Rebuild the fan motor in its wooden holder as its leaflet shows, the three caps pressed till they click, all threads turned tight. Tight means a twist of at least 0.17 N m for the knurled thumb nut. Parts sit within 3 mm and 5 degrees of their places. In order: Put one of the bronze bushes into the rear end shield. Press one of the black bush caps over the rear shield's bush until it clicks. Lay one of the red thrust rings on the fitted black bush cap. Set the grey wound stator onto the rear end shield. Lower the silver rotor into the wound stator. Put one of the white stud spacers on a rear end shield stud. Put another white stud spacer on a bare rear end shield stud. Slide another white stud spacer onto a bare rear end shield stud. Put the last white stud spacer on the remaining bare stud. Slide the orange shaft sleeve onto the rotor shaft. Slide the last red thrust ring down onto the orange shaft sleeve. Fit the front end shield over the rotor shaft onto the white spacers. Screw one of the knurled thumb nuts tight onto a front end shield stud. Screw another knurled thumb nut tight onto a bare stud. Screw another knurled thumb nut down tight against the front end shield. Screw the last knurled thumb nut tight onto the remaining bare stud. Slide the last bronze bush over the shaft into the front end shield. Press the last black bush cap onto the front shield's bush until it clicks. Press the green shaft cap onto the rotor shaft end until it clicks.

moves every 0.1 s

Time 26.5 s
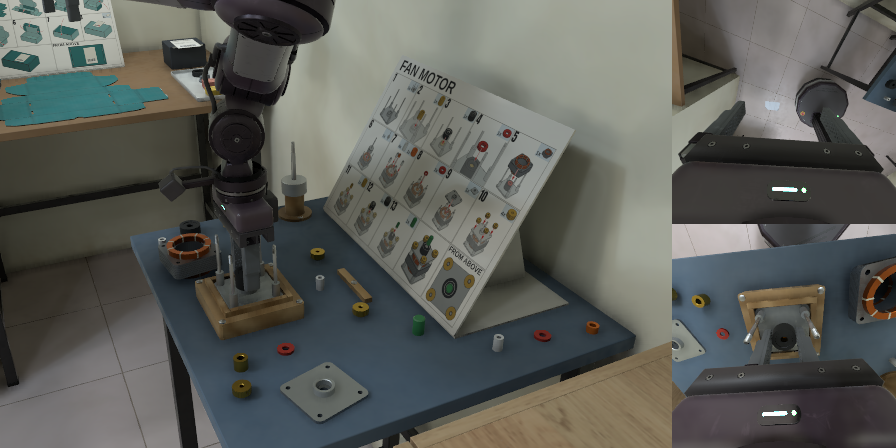C526 R470623455500600500457500590033e489515394 L372559588500600500565500424110e310470551

hold
R500501499
hold
hold
R500504499
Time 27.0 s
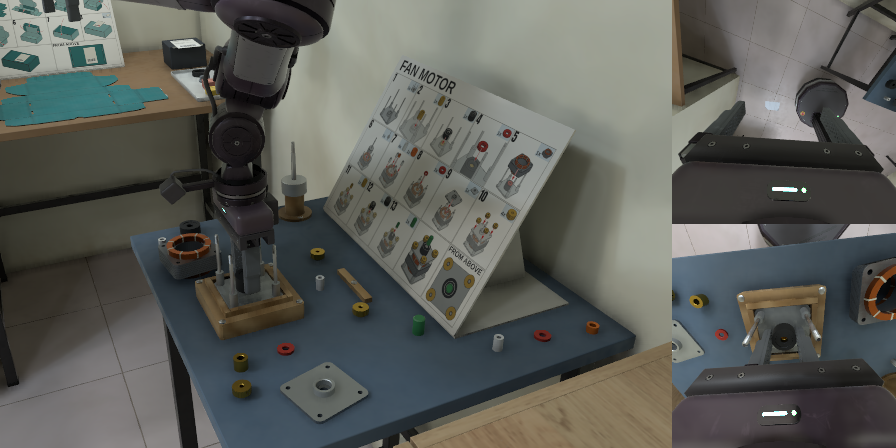C526 R470624455500600500457500590033e489516394 L372559588500600500565500424110e310470551

R500508499
R499509499
R500511499500500500500
R500512498
hold
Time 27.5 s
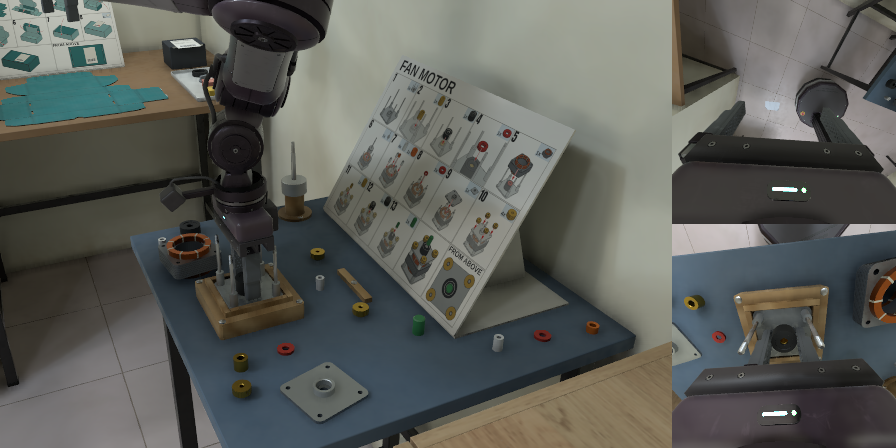C526 R470627455500600500457500590034e489517395 L372559588500600500565500424110e310469552

hold
hold
R500504498
R500501498
R500499498
R499496498
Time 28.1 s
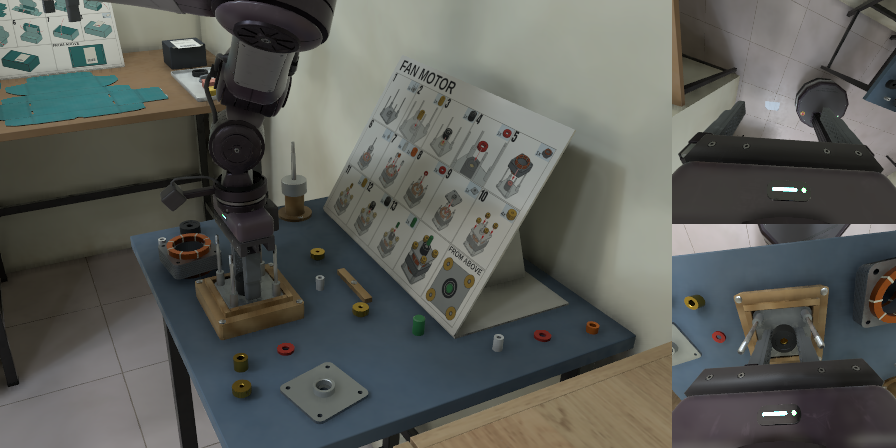C526 R470627455500600500457500590033e489517395 L372559589500600500565500424110e310470552

hold
R500497499
hold
R500499499
hold
R500501499
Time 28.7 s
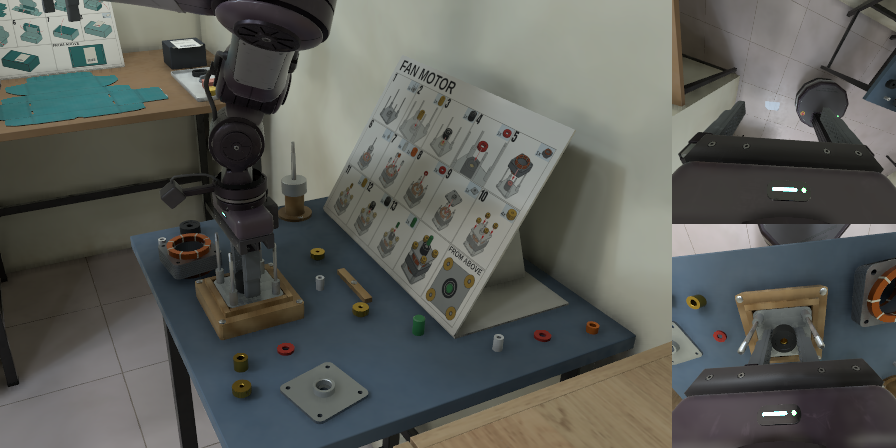C526 R470626455500600500457500590033e489517395 L372559589500600500565500424110e310470551

R500502499500500500513
hold
hold
hold
hold
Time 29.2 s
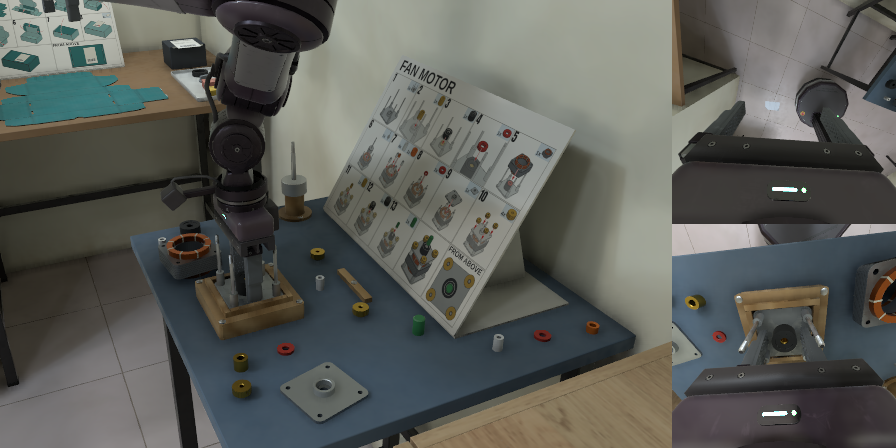C526 R470626455500600500457500590046e489517395 L372559588500600500565500424110e310470551

R499500499
hold
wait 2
R500490499
R500480498
R501470497
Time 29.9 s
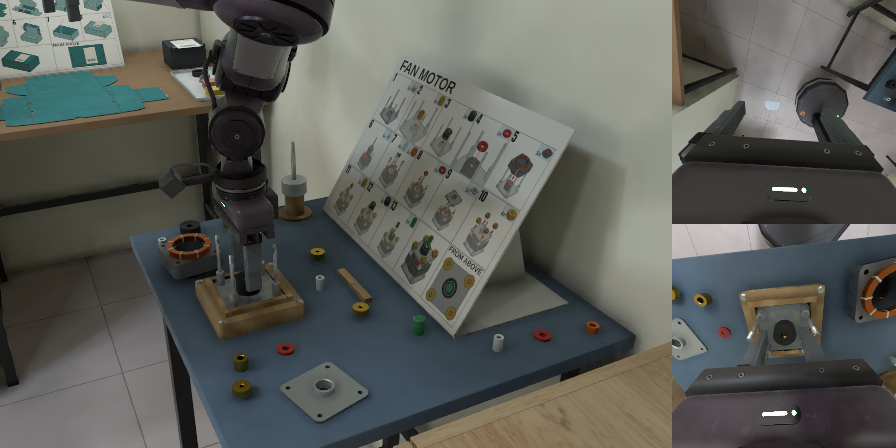C526 R470621455500600500457500590046e488515393 L372559589500600500565500424110e310470551

R502464494500500500494e497484488
R506465488e495483481
R511471480
R515479473
R518488468
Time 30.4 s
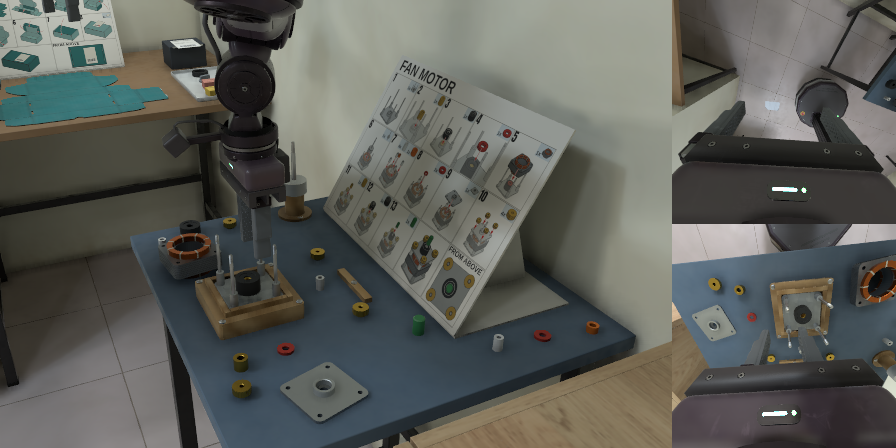C526 R476605446500600500457500590040e484508379 L372559589500600500565500424110e310470551

R518497468
R517505472
R514515476
R511523481
R507531486
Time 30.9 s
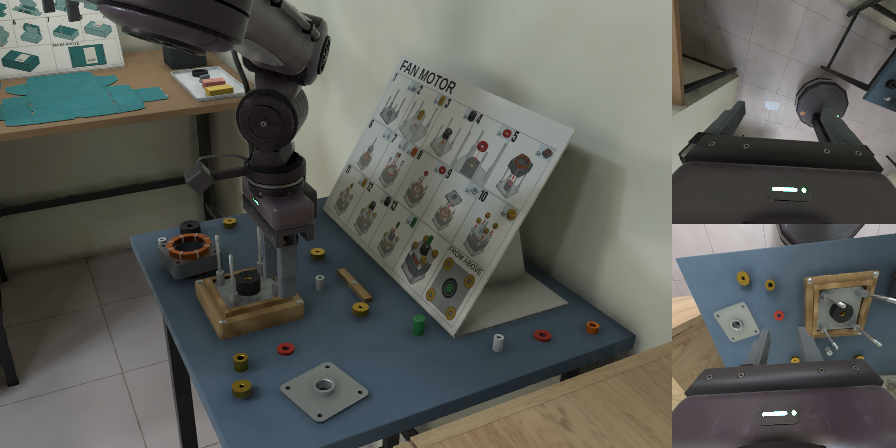C526 R484612432500600500457500590040e476511366 L372559588500600500565500424110e310470552

R505534491
R502528495
R500519498
R499510499
hold
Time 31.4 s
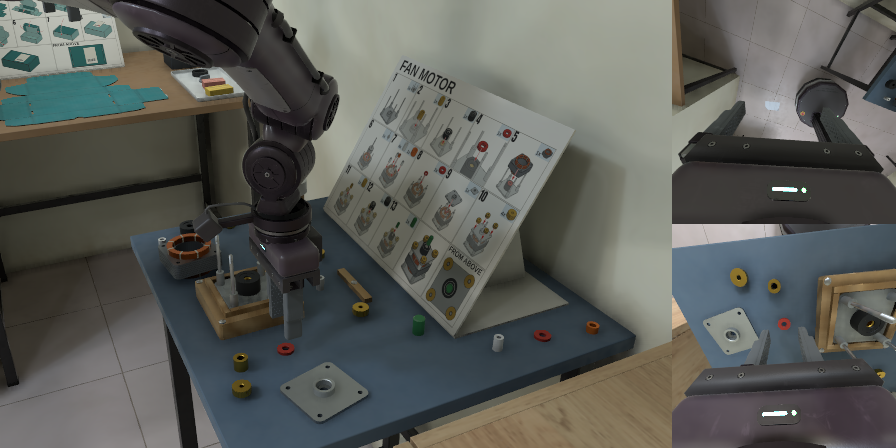C526 R485624431500600500457500590040e477513369 L372559588500600500565500424110e310470551

hold
R499505500
R499512500
R500517499
R500517499
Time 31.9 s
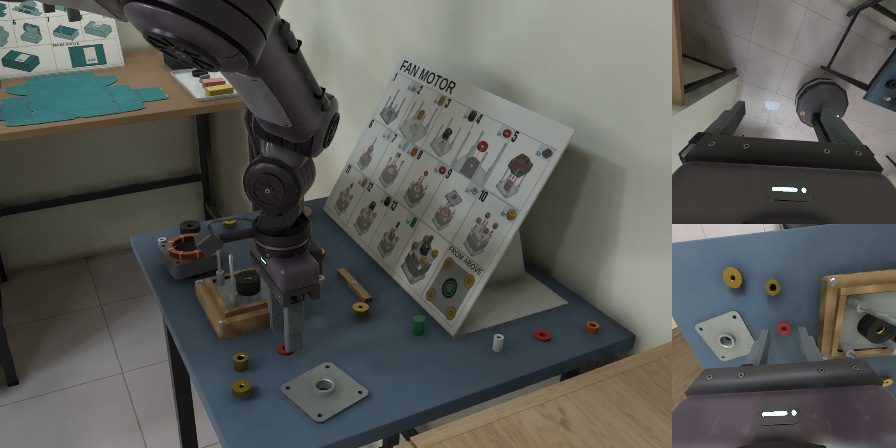C526 R485630431500600500457500590040e479514371 L372559588500600500565500424110e310470552

R499513499
R499508499
R499504499
hold
hold
R500499500500500500460
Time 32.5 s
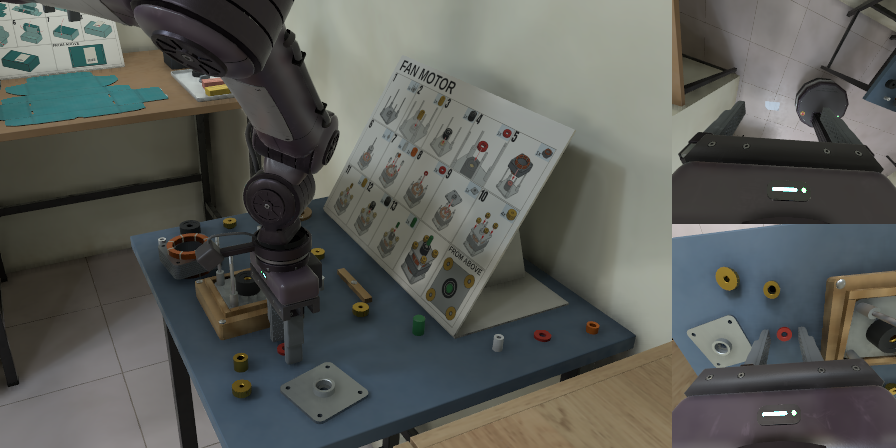C526 R485633430500600500457500590040e480516373 L372559588500600500565500424110e310470551

hold
hold
R499499499
hold
hold
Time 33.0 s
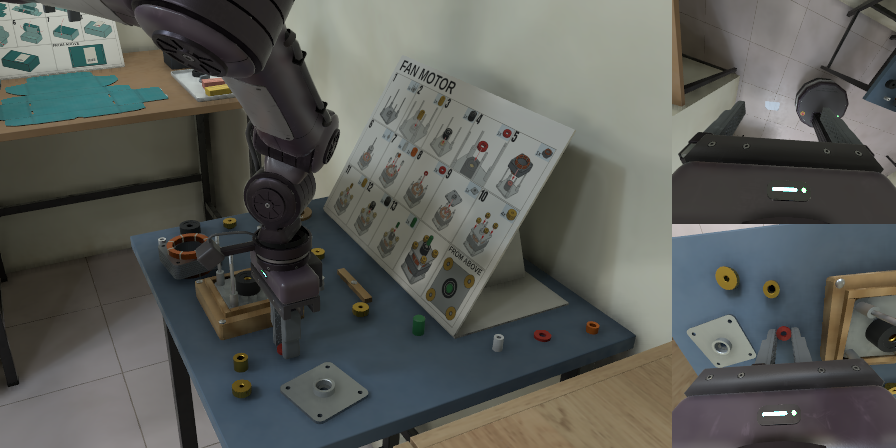C526 R485633431500600500457500590021e480516373 L372559588500600500565500424110e310470551

hold
hold
R499491499
R499479500
R498467501
R497459502
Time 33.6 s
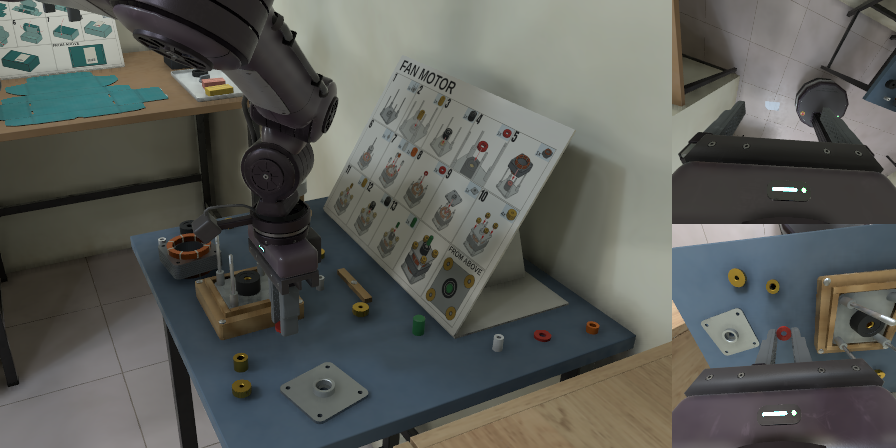C526 R484622431500600500457500590021e477514369 L372559588500600500565500424110e310470551

R496457505
R494460509
R491469514
R489478517
R487488521
